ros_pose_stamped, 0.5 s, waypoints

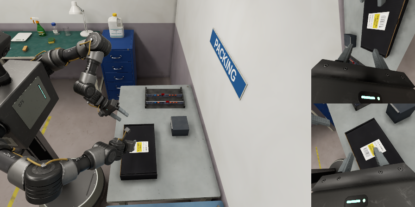R 590 -33 190, 10 70 -70, 99 -13 1, 60. L 535 96 238, 71 -3 -71, -71 3 -71, 60. Base. Camera 769 -607 1086, -4 70 -71, 100 8 2
right_pose: {position: {x: 0.5897, y: -0.0334, z: 0.1898}, orientation: {x: -0.693, y: -0.610, z: -0.291, w: 0.251}}
right_gripper: {position: 0.0596}
left_pose: {position: {x: 0.5351, y: 0.0964, z: 0.2382}, orientation: {x: -0.640, y: 0.666, z: -0.275, w: 0.266}}
left_gripper: {position: 0.0597}
base: {forward: 0.0000, left: 0.0000, turn_left: 0.000}

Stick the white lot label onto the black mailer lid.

right_pose: {position: {x: 0.5882, y: -0.0430, z: 0.2117}, orientation: {x: -0.693, y: -0.610, z: -0.289, w: 0.254}}
left_pose: {position: {x: 0.5352, y: 0.0985, z: 0.2412}, orientation: {x: -0.640, y: 0.666, z: -0.274, w: 0.266}}
base: {forward: 0.0001, left: 0.0000, turn_left: 0.000}
